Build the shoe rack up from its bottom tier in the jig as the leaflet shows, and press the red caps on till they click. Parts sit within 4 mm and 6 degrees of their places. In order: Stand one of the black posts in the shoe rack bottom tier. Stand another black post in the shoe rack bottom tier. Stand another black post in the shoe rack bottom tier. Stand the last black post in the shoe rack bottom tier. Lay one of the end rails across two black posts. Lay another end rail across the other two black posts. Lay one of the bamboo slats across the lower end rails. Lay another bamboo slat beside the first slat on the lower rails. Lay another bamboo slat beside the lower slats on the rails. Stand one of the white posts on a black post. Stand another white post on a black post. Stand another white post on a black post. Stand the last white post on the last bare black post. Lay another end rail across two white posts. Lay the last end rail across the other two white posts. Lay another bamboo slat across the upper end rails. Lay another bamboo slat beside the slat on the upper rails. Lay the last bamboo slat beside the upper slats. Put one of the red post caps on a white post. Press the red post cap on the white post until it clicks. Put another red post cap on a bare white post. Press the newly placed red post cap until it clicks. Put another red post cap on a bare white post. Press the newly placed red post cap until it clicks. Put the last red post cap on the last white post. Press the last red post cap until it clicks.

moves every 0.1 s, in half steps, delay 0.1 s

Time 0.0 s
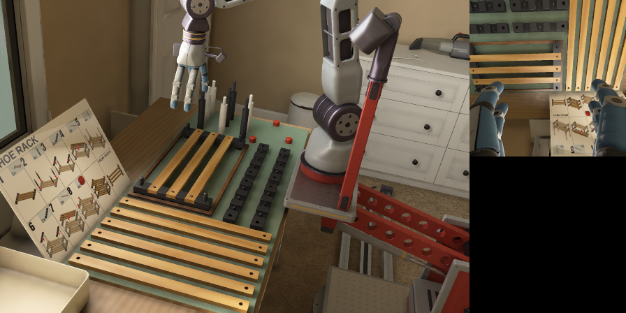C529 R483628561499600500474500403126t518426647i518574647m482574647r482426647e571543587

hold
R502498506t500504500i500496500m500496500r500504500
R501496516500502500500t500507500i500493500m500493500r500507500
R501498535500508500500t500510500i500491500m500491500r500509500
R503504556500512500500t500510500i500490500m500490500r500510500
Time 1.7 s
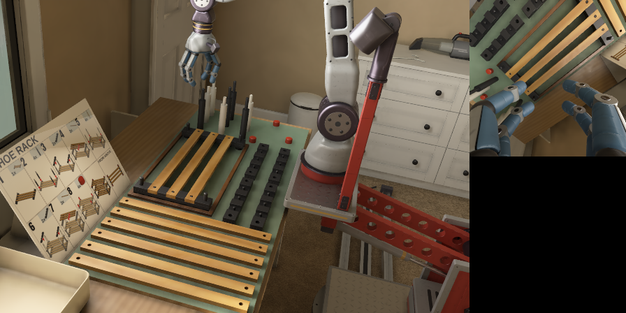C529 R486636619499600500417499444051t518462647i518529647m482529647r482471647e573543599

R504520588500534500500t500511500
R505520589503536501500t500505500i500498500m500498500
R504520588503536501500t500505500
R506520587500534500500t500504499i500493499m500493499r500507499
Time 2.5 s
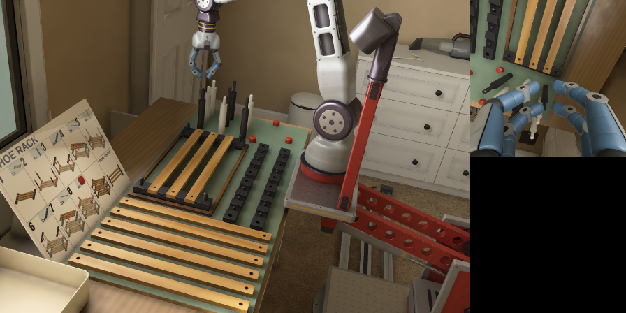C529 R488646657500600500400500493019t518480645i518515644m482515644r482484644e564547612

R506532587501534502500
R506538587503534501500
R504544576502528499500
R503550560500520500500
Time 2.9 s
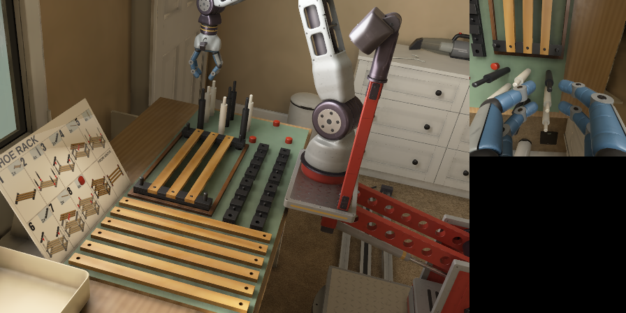C529 R489653675499600500402499518033t518475646i518524646m482524646r482476647e558551622

R502546537500510500500
R501534516503504501500
R501520502
hold
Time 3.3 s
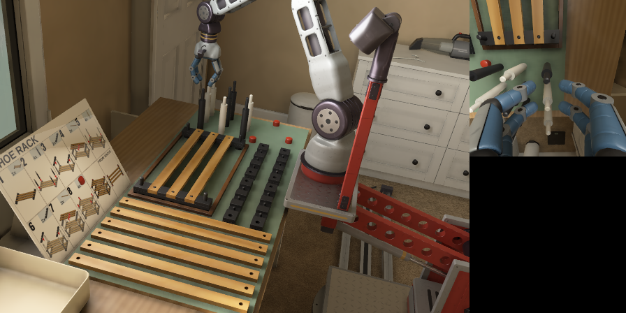C529 R489662682499600500403499525033t518475646i518524646m482524646r482476647e554555629

hold
R500500500
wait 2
Re498496504
R500502500e496492505
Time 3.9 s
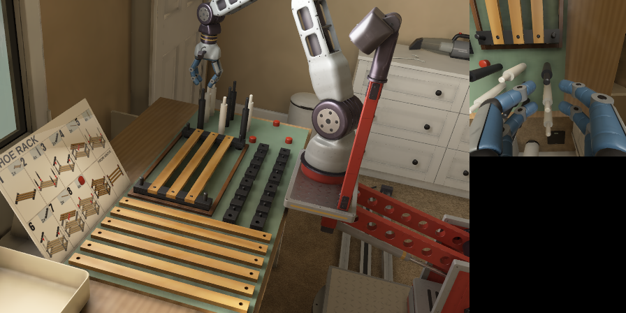C529 R489662682499600501403499525033t518475646i518524646m482524646r482476647e553555629

Re494490506
Re494490506
Re493486507
Re494484509
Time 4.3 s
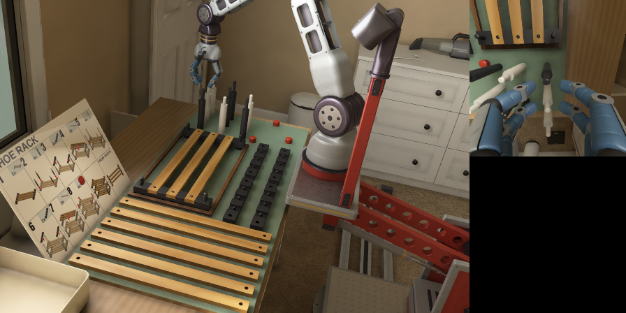C529 R489662682499600501403499525033t518475646i518524646m482524646r482476647e553553630

Re494484509
Re492484510
Re490482511
Re490480511
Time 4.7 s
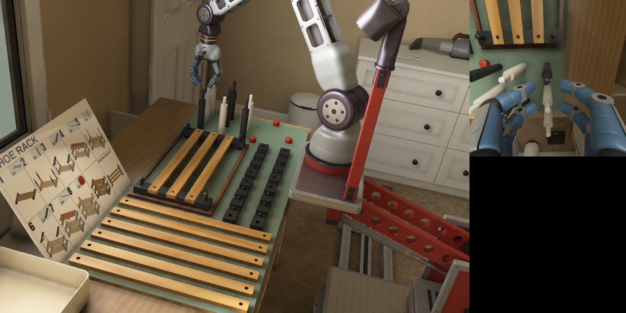C529 R489662682500600501403499525033t518475646i518524646m482524646r482476647e551550631

Re490482511
Re490482511
Re491482513
Re491482513
